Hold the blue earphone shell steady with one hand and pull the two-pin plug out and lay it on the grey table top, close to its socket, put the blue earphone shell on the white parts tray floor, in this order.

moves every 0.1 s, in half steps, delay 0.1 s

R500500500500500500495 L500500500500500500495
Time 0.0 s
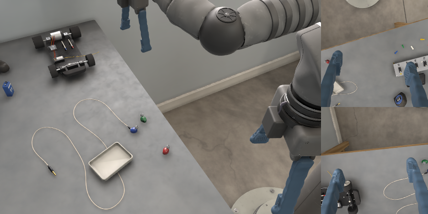C547 R483637452500600500553500415124e534586387 L550615320500600500504500400124e612561265

R500504494500504500500 L496506504504494499500
R500508483500512500485 L489514514510484496485
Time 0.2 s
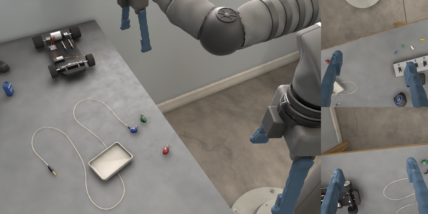C547 R483637451500600500552500415124e534587387 L550615320500600500505500400124e612561265

R500516469500522500500 L480524525517472492500
R500520455500530500481 L469532536523460489474
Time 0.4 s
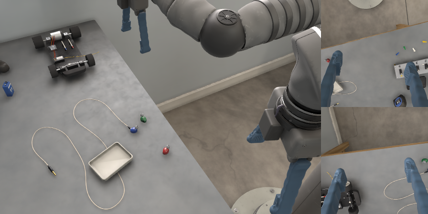C547 R483638450500600500549500413110e534587387 L549616321501600503510503401122e612562265

R502526445500538500500 L461538543530450488500
R501526438500544500489 L456542549534442486489
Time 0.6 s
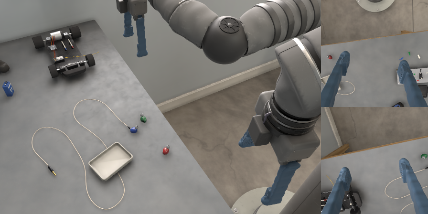C547 R483640445500600500538500407098e537592383 L546620325505599513526511404098e609565267

R502528434500546500500 L454542553538438485500
R501528432500546500488 L453540555538436485489
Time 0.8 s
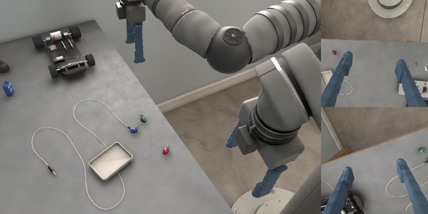C547 R483642439500600500525500403087e539596380 L542623330506597525543519412087e608569269

R501528432500548500500 L450540555538436485500
R501526432500548500489 L449538556538436485488
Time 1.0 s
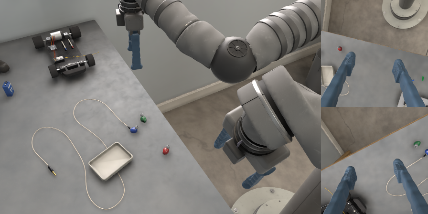C547 R483644435500600501515501401076e541598378 L539626333506594533556525421077e607571269

R502526431497548500500 L447538555538436485500
R502526431497546500488 L449538553538434485488
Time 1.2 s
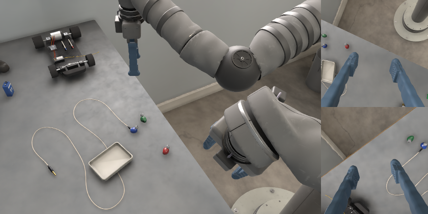C547 R483647427500600501496501400065e545604375 L533630339502588547574530440065e606578270

R502528431499546499500 L449540553538434485500
R501530432500548500489 L447544552538434485489
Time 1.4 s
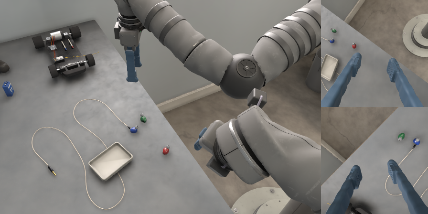C547 R483649422500600500483500402053e547608373 L529633344497583556586531459054e606583270

R499532431500548500500 L446546553538434485500
R501534432499548501493 L447550552538436485493
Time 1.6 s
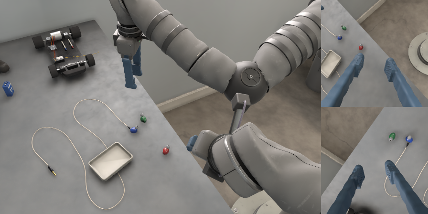C547 R483652416500600501469501405043e550612372 L525637349489577564593530480043e606589270

R501538432499548501500 L447554552540436486500
R502542431499548501500 L446560550540434486500
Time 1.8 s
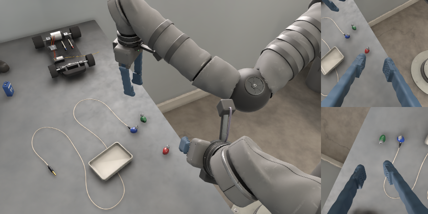C547 R483654411500600501459501409036e551614372 L521641352483572568596527495036e607592270

R502544431499546501500 L446564550538434485500
R502548431499546499500 L446570550538434485500
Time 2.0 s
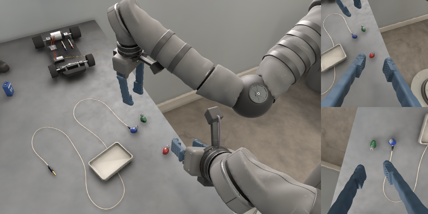C547 R483658405500600501446501416036e554619372 L517646356473565571596522517036e608598271

R501548438499544499500e524544510 L450572546537440486500
R501546443497540500500 L457568539533446488500
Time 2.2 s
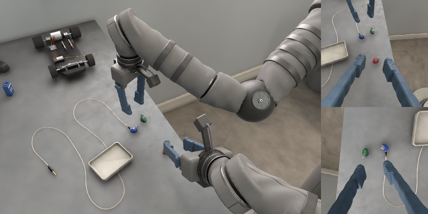C547 R483663398501600501433501426036e558625373 L511654362460557572591512541036e609606273

R500538458499532501500 L466558531526456492500
R500530469499522501500 L474544522518466493500
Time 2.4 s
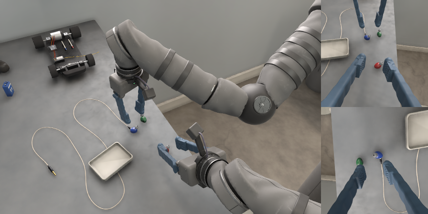C547 R483666394500600500425501434036e560628374 L508659365452553570584504554036e609610276

R500520480499514501500 L484530515513478496500
hold
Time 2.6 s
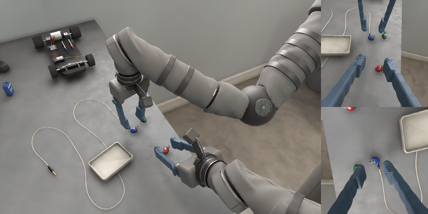C547 R483668392500600501422501437036e560629375 L506662366449551569581501559036e609611276

hold
hold
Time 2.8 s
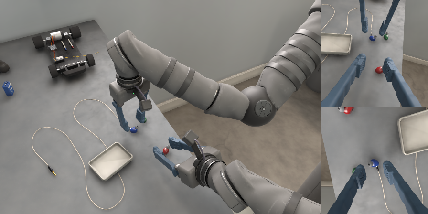C547 R483669391500600500421500438036e561631375 L506663367447550568579500562036e609612277

R500502500
R500508500
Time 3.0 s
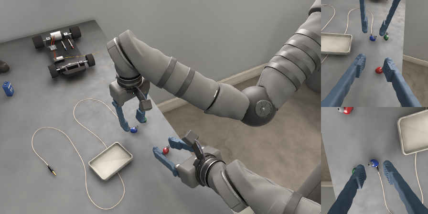C547 R483669391500600500421500438036e561631375 L506663367447550568579500562036e609612277

R500518500500498500496
R501526499
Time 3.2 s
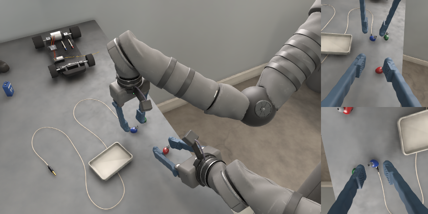C547 R483670391500600500421500438036e561631375 L506663367447550568579500562036e609612277

R503532500500498500494
R503530500500498500500
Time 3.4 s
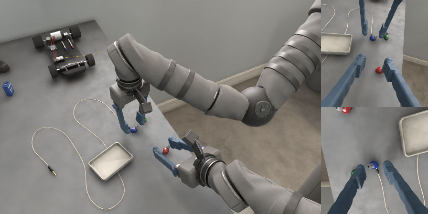C547 R483673391500600500422500438030e562633377 L506663367447550568579500562036e609612277

R500526500
R500520500
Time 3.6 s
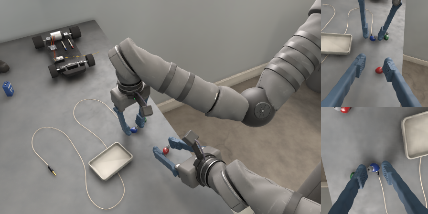C547 R483675391500600500422500437030e562635378 L506663367447550568579500562036e609612277

R500514500
R500508500
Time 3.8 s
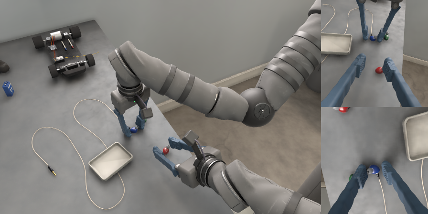C547 R484676391500600500422500437030e562635378 L506663367447550568579500562036e609612277

hold
hold
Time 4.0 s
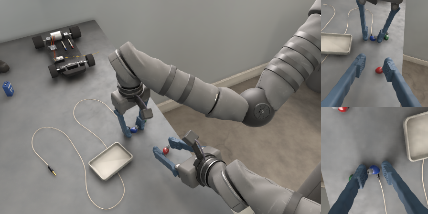C547 R483677391500600500422500437030e563636379 L506663367447550568579500562036e609612277

R500502500500500500490
hold
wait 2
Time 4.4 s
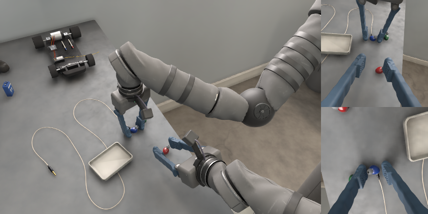C547 R483677391500600500422500437022e563636379 L506663367447550568579500562036e609612277

hold
hold
R500502500500500500492
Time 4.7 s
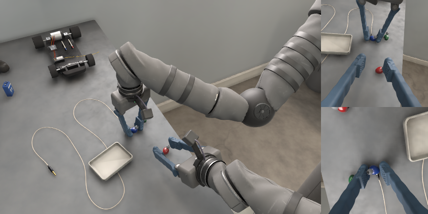C547 R483677391500600500422500437021e563636379 L506663367447550568579500562036e609612277

hold
R500500500
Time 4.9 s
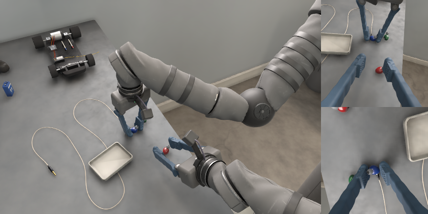C547 R483677391500600500422500437021e563636379 L506663367447550568579500562036e609612277

R500498500500500500504
R500494500
R500488500
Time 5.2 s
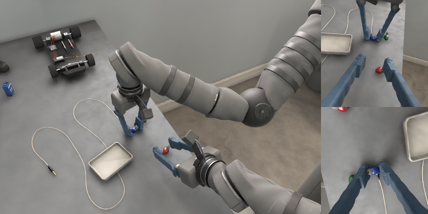C547 R484677391500600500422500437021e563636379 L506663367447550568579500562036e609612277

R500486500
hold
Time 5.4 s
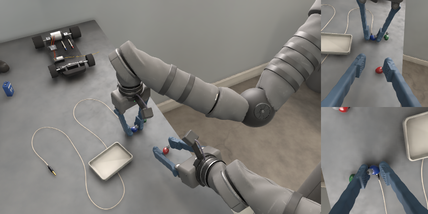C547 R484676391500600500422500437021e563636379 L506663367447550568579500562036e609612277

hold
R500498500
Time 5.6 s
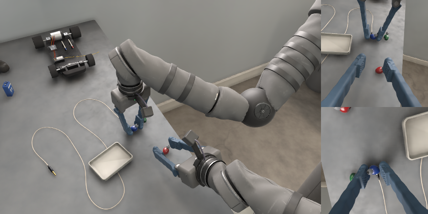C547 R484675391500600500422500437021e562635378 L506663367447550568579500562036e609612277

hold
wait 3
R509500492500502500500
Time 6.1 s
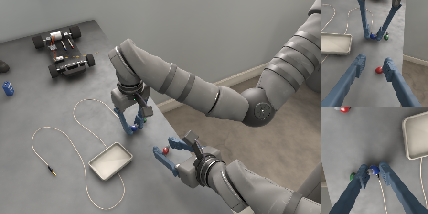C547 R484675391500600500422500437021e562635378 L506663367447550568579500562036e609612277

R519498485500504500500
R530498476500506500500
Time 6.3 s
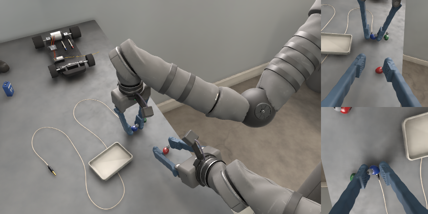C547 R484675391500600500422500438021e562635378 L506663367447550568579500562036e609612277

R537498469501508499500
R537502469501508499500
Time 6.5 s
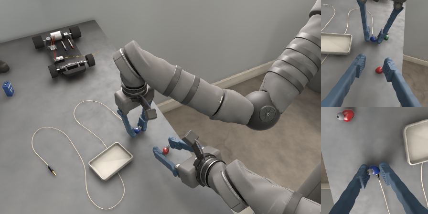C547 R488674388499600500420500440021e566635374 L506663367447550568579500562036e609612277

R534506472501508499500
R523510480
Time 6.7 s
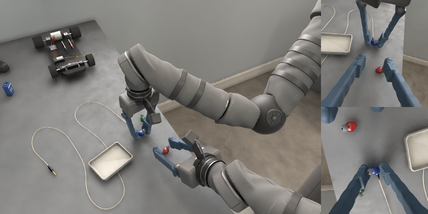C547 R490674386500600500419500441021e568636373 L506663367447550568579500562036e609612277

R514512489
R506512494499502499500
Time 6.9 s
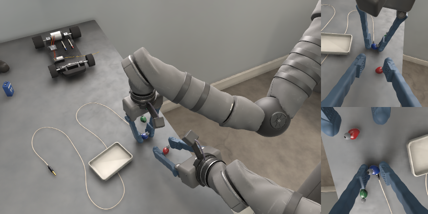C547 R492675384500600501418500442021e570637372 L506663367447550568579500562036e609612277

R503510497
hold
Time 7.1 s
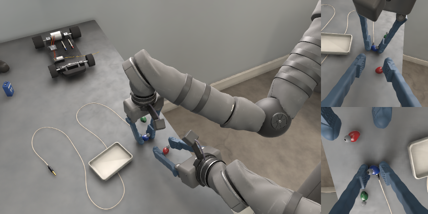C547 R492676384500600500418500443021e571637372 L506663367447550568579500562036e609612277

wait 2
R500502500500500500510
hold
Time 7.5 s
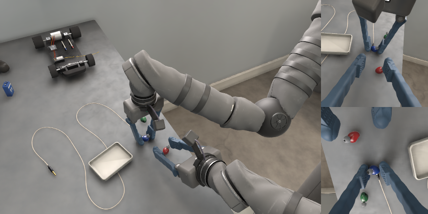C547 R492677383500600500418500443021e571637372 L506663367447550568579500562036e609612277

hold
hold
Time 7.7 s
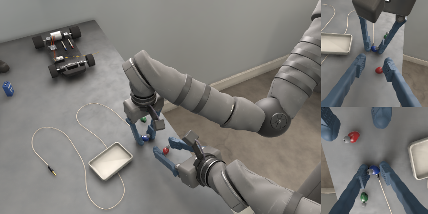C547 R493677384500600500418500443028e571638372 L506663367447550568579500562036e609612277

hold
hold
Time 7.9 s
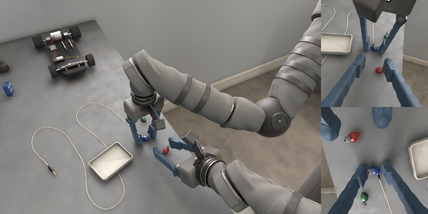C547 R493677384500600500418500443030e571637372 L506663367447550568579500562036e609612277

R499496501497500497500
R496486504490502490500
R494476506487504484503
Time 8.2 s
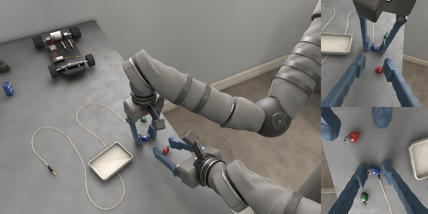C547 R493676384501600499418501443031e570636372 L506663367447550568579500562036e609612277

R496472507485506481500
R497472506483506480504
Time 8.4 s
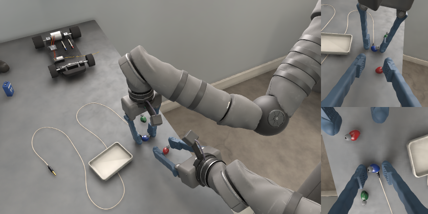C547 R492674384506600495417502444031e566631371 L506663367447550568579500562036e609612277

R497474506483504480500
R494476506483504480500 L497502503
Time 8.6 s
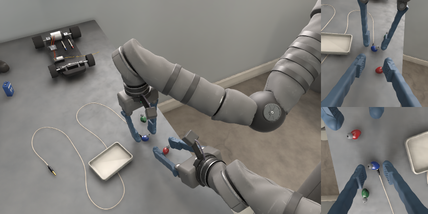C547 R492673385510599491416504445035e564628370 L506663367447550568579500562036e609612277

R496480504485504481500e452430497 L493502507
R496484504485504481500e453430501 L490504513
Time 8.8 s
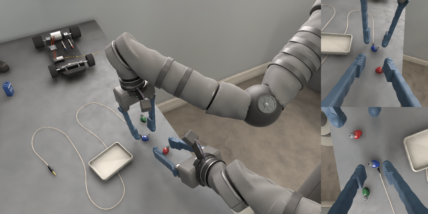C547 R491670385516598485416506446035e559623370 L506663367447550568579500562036e609612277

R497486506485504481500e453432507 L489504514
R496486507485506481503e452434517 L486504517
